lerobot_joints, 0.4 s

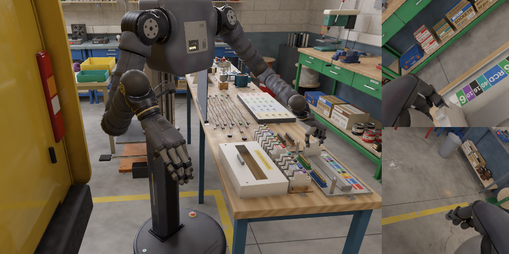R joints 1 26 32 120 38 -95 -11, 427 -437 283, 0 0 -100, 100 0 0, 96, tips 15 -12 123, 21 106 124, 4 106 125, -13 107 122, -28 104 102. L joints 18 42 -42 89 6 -73 89, 510 368 68, 1 0 -100, -66 -75 -1, 25, tips 15 -18 124, 15 -71 125, 7 -45 63, -10 -43 56, -22 -42 50. Torso joints 929. Base. Camera 870 -843 664, -62 67 -41, 73 68 0
{"right_j1.pos": 0.6, "right_j2.pos": 25.6, "right_j3.pos": 32.2, "right_j4.pos": 120.2, "right_j5.pos": 37.8, "right_j6.pos": -95.2, "right_j7.pos": -11.4, "right_grip.pos": 100, "right_thumb_x.pos": 14.9, "right_thumb_y.pos": -12.1, "right_thumb_z.pos": 123.0, "right_index_x.pos": 21.1, "right_index_y.pos": 105.7, "right_index_z.pos": 124.2, "right_middle_x.pos": 3.9, "right_middle_y.pos": 106.3, "right_middle_z.pos": 125.3, "right_ring_x.pos": -12.5, "right_ring_y.pos": 106.7, "right_ring_z.pos": 121.6, "right_little_x.pos": -28.2, "right_little_y.pos": 104.4, "right_little_z.pos": 102.2, "left_j1.pos": 17.9, "left_j2.pos": 42.0, "left_j3.pos": -42.2, "left_j4.pos": 88.7, "left_j5.pos": 5.6, "left_j6.pos": -72.9, "left_j7.pos": 88.6, "left_grip.pos": 26, "left_thumb_x.pos": 15.0, "left_thumb_y.pos": -17.8, "left_thumb_z.pos": 124.3, "left_index_x.pos": 14.7, "left_index_y.pos": -70.6, "left_index_z.pos": 125.2, "left_middle_x.pos": 6.6, "left_middle_y.pos": -45.2, "left_middle_z.pos": 62.9, "left_ring_x.pos": -10.0, "left_ring_y.pos": -43.1, "left_ring_z.pos": 55.8, "left_little_x.pos": -22.0, "left_little_y.pos": -42.0, "left_little_z.pos": 50.4, "t1.pos": 929.4, "forward.pos": 0.0, "left.pos": 0.0, "turn_left.pos": 0.0}

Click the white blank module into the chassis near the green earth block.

{"right_j1.pos": 1.0, "right_j2.pos": 25.7, "right_j3.pos": 31.6, "right_j4.pos": 120.1, "right_j5.pos": 37.4, "right_j6.pos": -95.3, "right_j7.pos": -11.1, "right_grip.pos": 100, "right_thumb_x.pos": 14.9, "right_thumb_y.pos": -12.0, "right_thumb_z.pos": 123.1, "right_index_x.pos": 21.1, "right_index_y.pos": 105.6, "right_index_z.pos": 124.3, "right_middle_x.pos": 3.9, "right_middle_y.pos": 106.3, "right_middle_z.pos": 125.3, "right_ring_x.pos": -12.6, "right_ring_y.pos": 106.7, "right_ring_z.pos": 121.6, "right_little_x.pos": -28.2, "right_little_y.pos": 104.3, "right_little_z.pos": 102.2, "left_j1.pos": 17.4, "left_j2.pos": 41.0, "left_j3.pos": -42.7, "left_j4.pos": 86.2, "left_j5.pos": 4.9, "left_j6.pos": -71.0, "left_j7.pos": 88.9, "left_grip.pos": 10, "left_thumb_x.pos": 16.2, "left_thumb_y.pos": -35.4, "left_thumb_z.pos": 121.1, "left_index_x.pos": 17.0, "left_index_y.pos": -53.8, "left_index_z.pos": 121.2, "left_middle_x.pos": 6.6, "left_middle_y.pos": -44.6, "left_middle_z.pos": 62.8, "left_ring_x.pos": -10.2, "left_ring_y.pos": -43.4, "left_ring_z.pos": 55.8, "left_little_x.pos": -21.6, "left_little_y.pos": -42.0, "left_little_z.pos": 50.3, "t1.pos": 928.7, "forward.pos": 0.0, "left.pos": 0.0, "turn_left.pos": 0.0}
